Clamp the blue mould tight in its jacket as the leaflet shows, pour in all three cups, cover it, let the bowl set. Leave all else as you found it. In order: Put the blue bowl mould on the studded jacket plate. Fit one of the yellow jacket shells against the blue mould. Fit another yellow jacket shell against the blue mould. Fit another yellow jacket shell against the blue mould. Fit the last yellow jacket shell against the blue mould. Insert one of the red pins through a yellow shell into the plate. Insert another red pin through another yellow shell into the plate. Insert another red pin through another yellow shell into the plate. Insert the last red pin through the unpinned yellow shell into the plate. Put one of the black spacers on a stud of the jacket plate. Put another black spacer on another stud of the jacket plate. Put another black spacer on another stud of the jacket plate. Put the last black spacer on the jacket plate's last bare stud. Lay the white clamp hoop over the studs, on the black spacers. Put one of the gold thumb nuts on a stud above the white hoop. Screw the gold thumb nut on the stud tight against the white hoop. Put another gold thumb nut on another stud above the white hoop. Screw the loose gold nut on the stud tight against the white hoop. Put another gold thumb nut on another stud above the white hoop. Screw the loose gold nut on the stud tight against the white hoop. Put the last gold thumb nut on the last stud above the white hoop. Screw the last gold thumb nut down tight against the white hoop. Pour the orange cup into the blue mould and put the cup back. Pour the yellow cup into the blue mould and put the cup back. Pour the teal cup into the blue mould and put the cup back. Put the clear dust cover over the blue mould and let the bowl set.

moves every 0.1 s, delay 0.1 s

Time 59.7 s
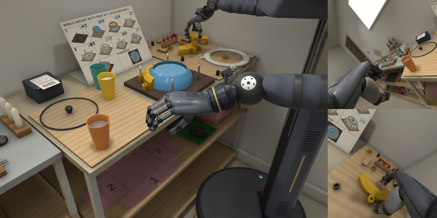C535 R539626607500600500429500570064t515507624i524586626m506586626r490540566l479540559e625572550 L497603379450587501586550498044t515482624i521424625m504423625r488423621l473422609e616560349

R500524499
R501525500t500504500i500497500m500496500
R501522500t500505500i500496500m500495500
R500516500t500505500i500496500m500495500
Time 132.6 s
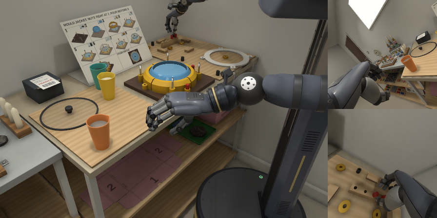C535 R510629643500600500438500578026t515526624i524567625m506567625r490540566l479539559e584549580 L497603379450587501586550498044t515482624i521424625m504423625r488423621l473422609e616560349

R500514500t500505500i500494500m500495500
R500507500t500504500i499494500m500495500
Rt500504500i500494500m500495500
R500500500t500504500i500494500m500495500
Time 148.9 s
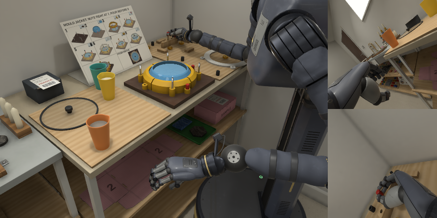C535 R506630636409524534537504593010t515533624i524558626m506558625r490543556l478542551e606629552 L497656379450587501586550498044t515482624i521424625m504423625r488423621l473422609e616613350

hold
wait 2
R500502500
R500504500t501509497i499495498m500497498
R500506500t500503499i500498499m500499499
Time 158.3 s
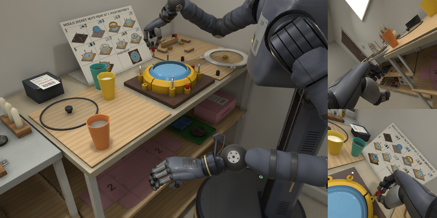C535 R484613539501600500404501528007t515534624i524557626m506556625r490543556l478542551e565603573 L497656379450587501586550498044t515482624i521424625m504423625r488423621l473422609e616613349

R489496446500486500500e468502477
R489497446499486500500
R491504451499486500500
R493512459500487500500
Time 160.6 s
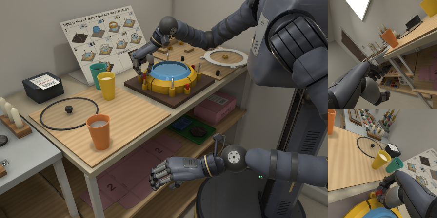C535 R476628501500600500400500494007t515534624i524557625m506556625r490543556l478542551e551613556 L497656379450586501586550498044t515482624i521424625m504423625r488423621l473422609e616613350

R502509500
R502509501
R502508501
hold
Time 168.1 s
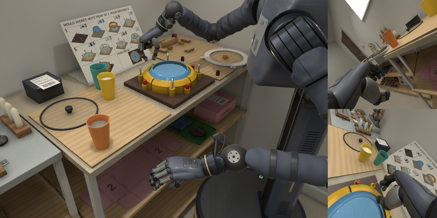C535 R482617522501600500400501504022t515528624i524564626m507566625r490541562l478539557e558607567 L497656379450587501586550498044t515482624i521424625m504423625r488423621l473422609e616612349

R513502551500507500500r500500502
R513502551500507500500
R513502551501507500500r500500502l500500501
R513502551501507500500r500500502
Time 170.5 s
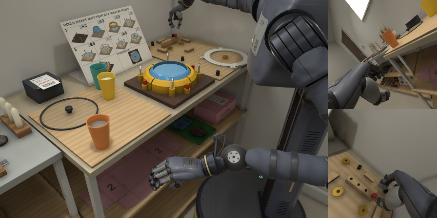C535 R515622650500600500420500559026t515526625i524567626m507567625r490540566l478539559e601577591 L497656379450587501586550498044t515482624i521424625m504423625r488423621l473422609e616612350

R500500500
hold
hold
R500500500
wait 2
R500508500
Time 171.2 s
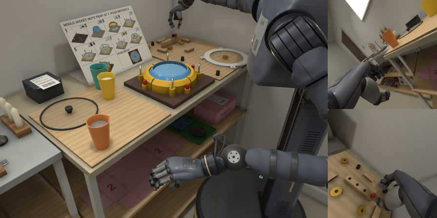C535 R515622650501600500420500559026t515526625i524567626m507567625r490540566l478539559e600577591 L497656379450587501586550498044t515482624i521424625m504423625r488423621l473422609e616612350

R500516501
R500522501
R500523501t500505500i500495500m500496500
R500520500t500506500i500494500m500495500
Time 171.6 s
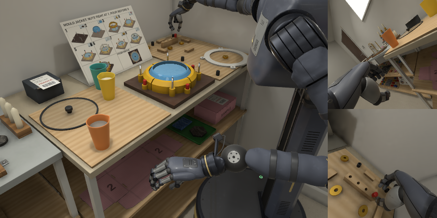C535 R515627650501600500420500559026t515526625i524567626m507567625r490540566l478539559e600580590 L497656379450587501586550498044t515482624i521424625m504423625r488423621l473422609e616612350

R500515499t500506500i499494500m500495500
R500507499t500505500i499494500m500495500
R500502500t500505500i500494500m500495500
Rt500505500i500494500m500495500
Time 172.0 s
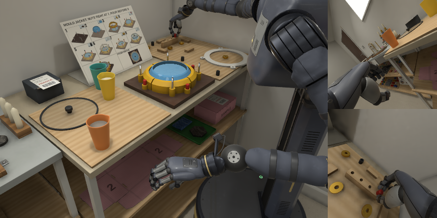C535 R515635650501600500419500559014t515533625i524560626m507562625r490540566l478539559e599583589 L497656379450587501586550498044t515482624i521424625m504423625r488423621l473422609e616612350

Rt500500499i500499499m500495500
Rt500503499i499498499m500499500
Rt501509497i499495498m499498498
Rt501514496i499493498m499497497r500500497l501500498
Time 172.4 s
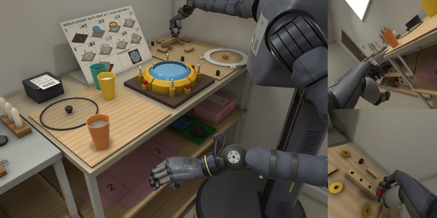C535 R515635650501600500420500559010t515532625i524558626m507558626r490540566l478539559e599583589 L497656379450587501586550498044t515482624i521424625m504423625r488423621l473422609e616612350

Rt501512497m500496498
Rl501501497
Rm500496499r500500497
Rl500500498
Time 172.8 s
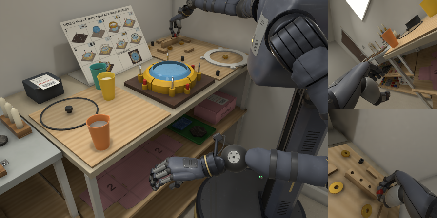C535 R515635650501600500420500559008t514535625i524557626m506558625r490540563l479540557e599584589 L497656379450587501586550498044t515482624i521424625m504423625r488423621l473422609e616612350

Rr500500497l500500498
R500498500
R500488500r500500497l500501498
R500477499
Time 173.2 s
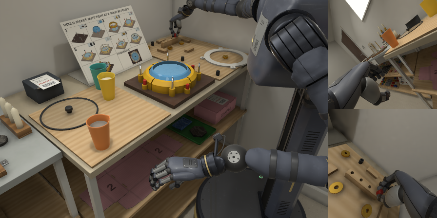C535 R515634650501600500420500559008t514535625i524557626m506558625r491540560l479540555e599583589 L497656379450587501586550498044t515482624i521424625m504423625r488423621l473422609e616612350

R499469495500498500500
R498469489500495500500t502510497i498493498r499501498l500501498
R494479478500490500500
R491493468499484500500
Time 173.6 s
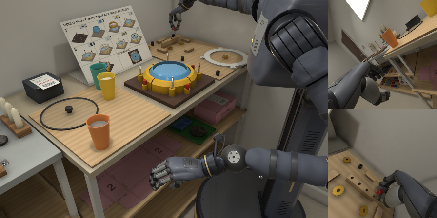C535 R515624649500600500418500558008t514535625i524557626m506558625r491540558l479541553e601578590 L497656379450587501586550498044t515482624i521424625m504423625r488423621l473422609e616612350

R490500463499482500500r500502499
R489500462500481500500
R489500461500481500500t502512497i498492497
R490500461499482500500e500502500
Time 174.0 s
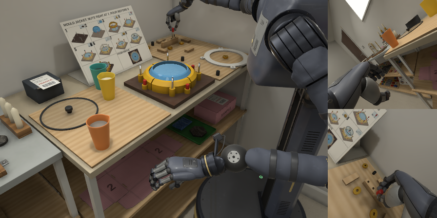C535 R510621633501600501406500534008t515535625i524557626m506558625r490542556l478542551e604579590 L497656379450587501586550498044t515482624i521424625m504423625r488423621l473422609e616612350

R490500462499482500500m500495498
R489500462500481500500t502513496i499491497
R489500462500481500500t502514495
R489500462499481500500i498491497
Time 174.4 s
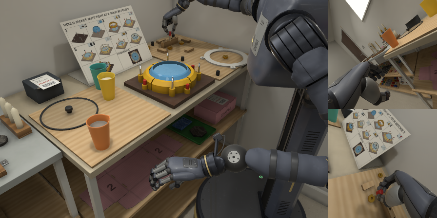C535 R506621616501600501400501506008t514535625i524557626m506557625r490543556l478542551e604580589 L497656379450587501586550498044t515482624i521424625m504423625r488423621l473422609e616613349

R490499462499482500500m499494497
R490499462500482500500
R489500462500481500500
R489500461499481500500
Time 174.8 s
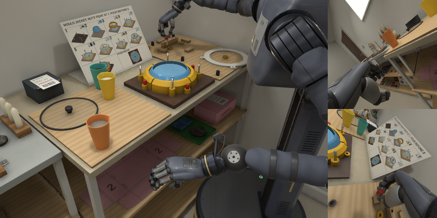C535 R501621599501600501402501478007t514535625i524557626m506557625r490543556l478542551e600582589 L497656379450587501586550498044t515482624i521424625m504423625r488423621l473422609e616613349

R489500461499482500500
R489500462500482500500
R489500462500481501500
R489500462499481500500
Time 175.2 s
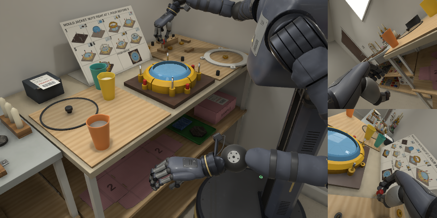C535 R496621582501600501413501451007t514535624i524557626m506557625r490543556l478542551e592587588 L497656379450587501586550498044t515482624i521424625m504423625r488423621l473422609e616613349

R490500462499482500500
R489499462500482500500
R489500462500482500500
R489500462500482500500
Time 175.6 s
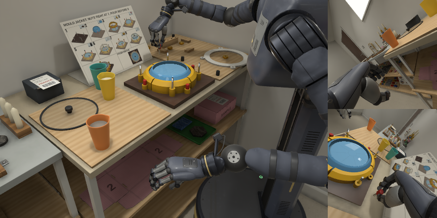C535 R491621565500600501430501429007t514535624i524557626m506557625r490543556l478542551e581593584 L497656379450587501586550498044t515482624i521424625m504423625r488423621l473422609e616613349

R490501464500482500500
R491503469499484500500
R494509479499489500500
R497514488
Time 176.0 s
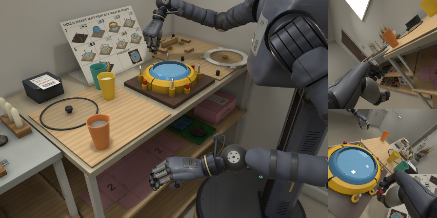C535 R487621552500600501449501414007t514535624i524557626m506557625r490543556l478542551e570597579 L497656379450587501586550498044t515482624i521424625m504423625r488423621l473422609e616613349

R500510495500498500500
hold
Ri498490496m500495498
hold
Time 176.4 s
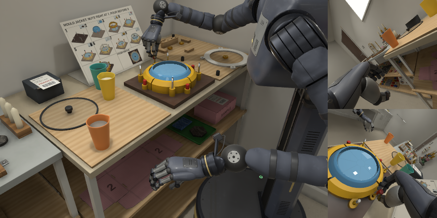C535 R486625547500600501456501410007t514535624i524557626m506557625r490543556l478542551e568599577 L497656379450587501586550498044t515482624i521424625m504423625r488423621l473422609e616613349

hold
hold
hold
R500502501
R500505502
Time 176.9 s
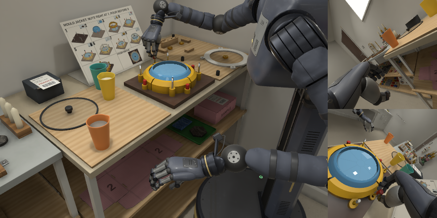C535 R486625547500600501456501410007t514535625i524556626m506557625r490543556l478542551e568599578 L497656379450587501586550498044t515482624i521424625m504423625r488423621l473422609e616613349

R500506502
R500506501
R500505500
R500505499
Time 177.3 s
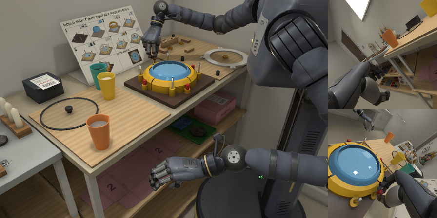C535 R486628548500600501456501410007t514535625i524556626m506557625r490543556l478542551e569600577 L497656379450587501586550498044t515482624i521424625m504423625r488423621l473422609e616613349

R501504499
R501504499
R501505500
R501507500
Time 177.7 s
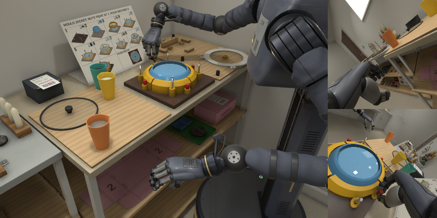C535 R486629547500600501456501410007t514535624i524556626m506557625r490543556l478542551e569600577 L497656379450586501586550498044t515482624i521424625m504423625r488423621l473422609e616612349

hold
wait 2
R500502501
R500500500
R500500499
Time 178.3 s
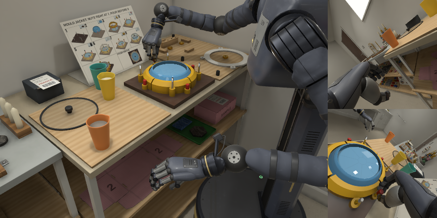C535 R486629547500600501456501410007t514535624i525556626m506557625r490543556l478542551e569600577 L497656379450586501586550498044t515482624i521424625m504423625r488423621l473422609e616613350

R501500499t503510497i498493497m500497498
R501500499t501503499i499498499m500499499
Rt500499500i500501500m500501500
Rt500498500i500502500m500502500
